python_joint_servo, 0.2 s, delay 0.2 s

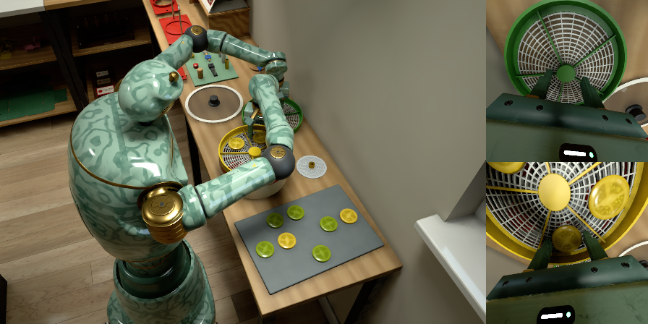R joints 105 -5 -87 77 132 -114 66, 461 95 123, -1 1 -100, -81 58 1, 61. L joints 113 40 -113 81 -105 91 -102, 580 276 58, 0 -1 -100, -93 38 0, 54. Torso joints 267. Base. Camera 78 -827 1107, 22 63 -75, 94 -33 0
right.servo_j([1.831, -0.081, -1.512, 1.347, 2.299, -1.996, 1.145])
right.gripper.move(0.061)
left.servo_j([1.970, 0.704, -1.980, 1.407, -1.827, 1.591, -1.787])
left.gripper.move(0.054)
torso.move(0.267)
base.move(0.000, 0.000, 0.000)

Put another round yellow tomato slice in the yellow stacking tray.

right.servo_j([1.880, -0.060, -1.502, 1.345, 2.362, -2.026, 1.151])
